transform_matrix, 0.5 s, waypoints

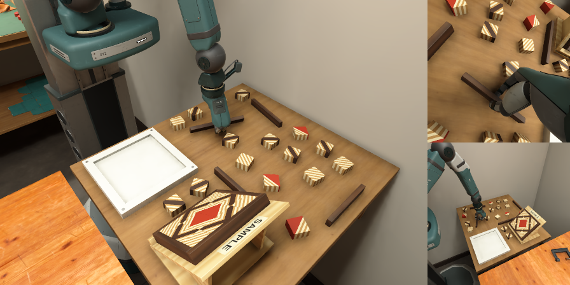R 435 147 17, -47 32 -83, 73 -39 -56, 1, tips 16 34 123, 17 57 124, 6 44 70. Base. Camera 913 -381 575, -51 54 -67, 73 68 0
matrix: 0.496 0.731 -0.468 0.435 0.867 -0.386 0.315 0.147 0.050 -0.562 -0.825 0.017; gripper: 0.001; thumb: 0.016 0.034 0.123; index: 0.017 0.057 0.124; middle: 0.006 0.044 0.070
base: 0.000 0.000 0.000

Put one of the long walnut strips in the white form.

matrix: 0.496 0.734 -0.464 0.434 0.867 -0.386 0.316 0.145 0.053 -0.559 -0.828 0.032; gripper: 0.000; thumb: 0.016 0.041 0.121; index: 0.017 0.053 0.122; middle: 0.007 0.044 0.065
